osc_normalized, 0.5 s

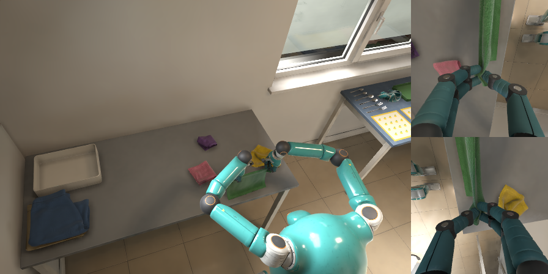R 509 -38 199, 17 0 -98, 98 1 17, 0, tips 0 -8 145, 12 4 147, -12 5 147. L 509 179 198, 17 1 -98, -98 0 -17, 0, tips 0 12 145, 12 -5 145, -12 -2 146. Base. Camera -252 708 1567, 60 -26 -76, -32 -94 7

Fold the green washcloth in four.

[0.053, 0.011, -0.039, -0.013, 0.010, 0.004, 1.00, 0.000, 0.000, 0.000, 0.000, 0.000, 0.000, 0.000, 0.000, 0.000, 0.039, -0.012, -0.042, 0.004, 0.013, 0.007, 1.00, 0.000, 0.000, 0.000, 0.000, 0.000, 0.000, 0.000, 0.000, 0.000, 0.000, 0.000, 0.000]
